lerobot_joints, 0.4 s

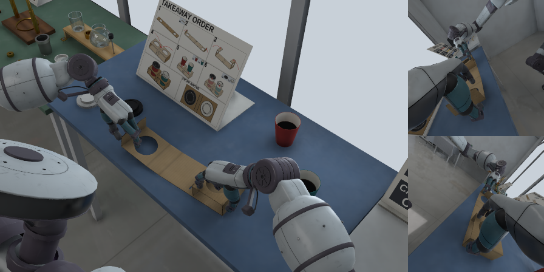R joints 104 58 -66 122 108 -58 -35, 589 -80 60, 1 20 -98, 0 98 20, 54, tips 21 8 153, 21 111 155, 9 54 93. L joints 83 73 -44 114 124 -68 -60, 593 260 55, 1 -27 -96, 0 96 -27, 42, tips 21 -16 148, 21 -101 150, 8 -54 93. Torso joints 269. Base. Camera 9 -501 1067, 54 42 -73, 62 -79 0
{"right_j1.pos": 104.1, "right_j2.pos": 58.1, "right_j3.pos": -66.0, "right_j4.pos": 122.0, "right_j5.pos": 107.7, "right_j6.pos": -57.9, "right_j7.pos": -34.6, "right_grip.pos": 46, "right_thumb_x.pos": 21.3, "right_thumb_y.pos": 7.9, "right_thumb_z.pos": 153.2, "right_index_x.pos": 21.2, "right_index_y.pos": 110.6, "right_index_z.pos": 154.5, "right_middle_x.pos": 8.6, "right_middle_y.pos": 54.2, "right_middle_z.pos": 92.6, "left_j1.pos": 82.8, "left_j2.pos": 72.6, "left_j3.pos": -43.7, "left_j4.pos": 114.5, "left_j5.pos": 124.3, "left_j6.pos": -67.8, "left_j7.pos": -60.0, "left_grip.pos": 35, "left_thumb_x.pos": 21.2, "left_thumb_y.pos": -15.5, "left_thumb_z.pos": 147.5, "left_index_x.pos": 21.5, "left_index_y.pos": -101.3, "left_index_z.pos": 149.7, "left_middle_x.pos": 8.4, "left_middle_y.pos": -54.0, "left_middle_z.pos": 93.2, "t1.pos": 269.0, "forward.pos": 0.0, "left.pos": 0.0, "turn_left.pos": 0.0}

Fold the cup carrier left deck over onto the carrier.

{"right_j1.pos": 104.7, "right_j2.pos": 57.6, "right_j3.pos": -67.1, "right_j4.pos": 121.8, "right_j5.pos": 105.9, "right_j6.pos": -59.2, "right_j7.pos": -33.4, "right_grip.pos": 33, "right_thumb_x.pos": 21.4, "right_thumb_y.pos": 7.4, "right_thumb_z.pos": 153.4, "right_index_x.pos": 23.2, "right_index_y.pos": 94.5, "right_index_z.pos": 154.6, "right_middle_x.pos": 8.6, "right_middle_y.pos": 54.2, "right_middle_z.pos": 92.6, "left_j1.pos": 72.9, "left_j2.pos": 72.9, "left_j3.pos": -38.2, "left_j4.pos": 108.8, "left_j5.pos": 143.0, "left_j6.pos": -64.4, "left_j7.pos": -76.2, "left_grip.pos": 55, "left_thumb_x.pos": 24.7, "left_thumb_y.pos": 1.7, "left_thumb_z.pos": 153.0, "left_index_x.pos": 21.4, "left_index_y.pos": -118.3, "left_index_z.pos": 154.6, "left_middle_x.pos": 8.4, "left_middle_y.pos": -53.4, "left_middle_z.pos": 93.3, "t1.pos": 268.7, "forward.pos": 0.0, "left.pos": 0.1, "turn_left.pos": 0.0}
